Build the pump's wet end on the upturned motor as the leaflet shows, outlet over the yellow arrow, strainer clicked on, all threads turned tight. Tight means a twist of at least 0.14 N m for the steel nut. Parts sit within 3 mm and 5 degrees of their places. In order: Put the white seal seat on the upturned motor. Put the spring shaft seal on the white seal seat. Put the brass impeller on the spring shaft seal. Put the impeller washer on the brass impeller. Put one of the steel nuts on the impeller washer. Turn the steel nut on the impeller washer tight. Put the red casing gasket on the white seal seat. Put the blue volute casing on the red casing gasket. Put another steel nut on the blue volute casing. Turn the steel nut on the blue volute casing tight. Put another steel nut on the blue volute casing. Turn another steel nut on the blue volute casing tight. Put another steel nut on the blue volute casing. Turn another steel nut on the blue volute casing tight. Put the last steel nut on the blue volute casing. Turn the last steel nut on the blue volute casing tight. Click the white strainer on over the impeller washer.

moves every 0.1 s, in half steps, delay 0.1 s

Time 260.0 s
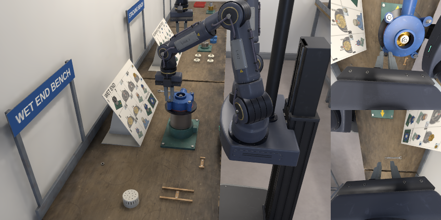C531 R516624635500600499400500503025e593567622 L498669549500600500596500471012e556568517

L501500498500618500500
L501500498500618500500
L503500497500620500500
L503500497500620500500
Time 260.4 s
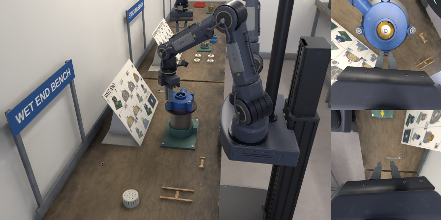C531 R516624635500600499400500503025e593567622 L498669549500600500539500408012e551568509

L503500497500622500500
L503500497498618499500
L503500497498620499500e483506483
L503500497498618499500
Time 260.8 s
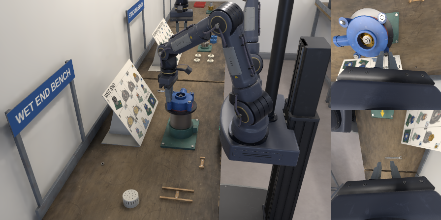C531 R516624635500600499400500503025e593567622 L498669549499600500455500411012e546568503

L501500496500620500500
L501500496500622500500
L501500496500620500500
L501500496500620500500
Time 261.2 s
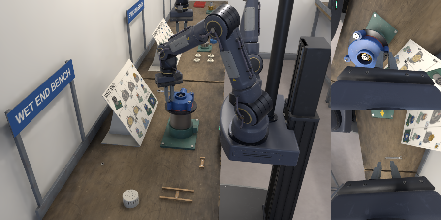C531 R516624635500600499400500503025e593567622 L498669549500600500403500477012e543570498

L501500496499620502500
L501500496499620502500
L499500494499620502500
L499500494500620500500
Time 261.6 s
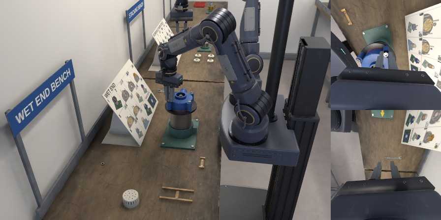C531 R516624635500600499400500503025e593567622 L499669549500600500420500560012e539571494

L499500494500620500500
L498500496499612502509
L498500496499570502500
L500500497500528500500
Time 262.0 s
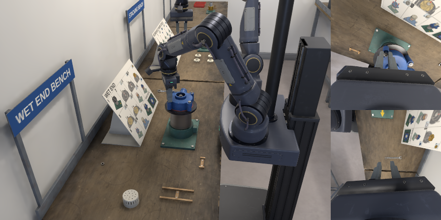C531 R516624635500600499400500503025e593567622 L499669549500600500492500600012e535574489

hold
hold
hold
hold
hold
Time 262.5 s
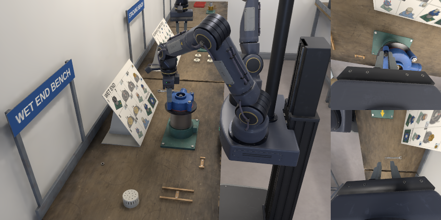C531 R516624635500600500400500503025e593567622 L499669549500600500505500600012e534574489

L500500497
hold
hold
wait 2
L501500498500452500500e511492515
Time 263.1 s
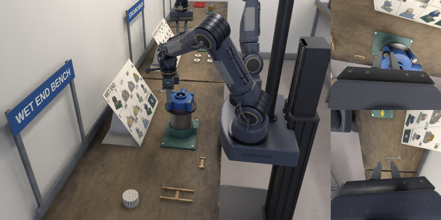C531 R516624635500600500400500503025e593567622 L498669549500600500505500600021e534574489

L501500498500402500500
L503498500499382502500
L503498500499380502500
L501498498500378500500
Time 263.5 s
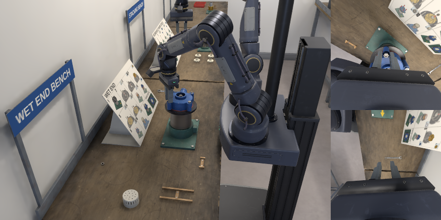C531 R516624635500600500400500503025e593567622 L498669549500600500452500588021e537572492

L501498498502378501500
L501498498502382501500
L503498500500380500500
L501500498500382500500
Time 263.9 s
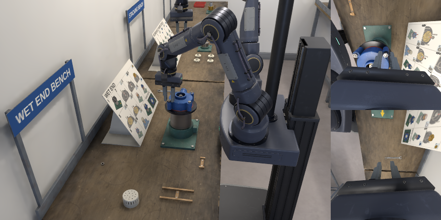C531 R516624635500600500400500503025e593567622 L498669549499600500402499518021e541570496

L501500498500380500500
L503498497500382500500
L501498498500380500500
L501500498500380500500e521494531
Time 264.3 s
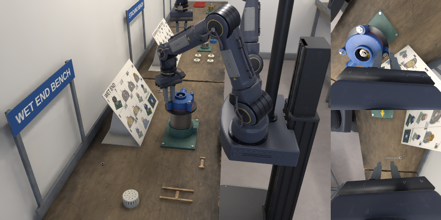C531 R516624635500600500400500503025e593567622 L498669549500600500422500437021e545569500

L501500498500378500500
L503498500502378501500
L501498498502380501500
L503500497500380500500
